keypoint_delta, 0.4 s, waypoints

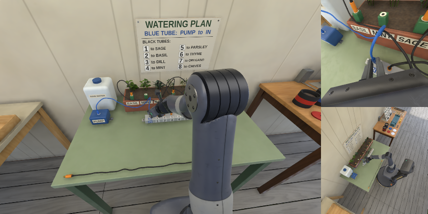R -61 535 564, -50 71 50, 70 0 72, 11. Base. Head -6 41. Camera 609, 0 66 75, 100 0 0

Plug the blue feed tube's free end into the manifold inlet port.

R503514500503495510488496494 B500500500
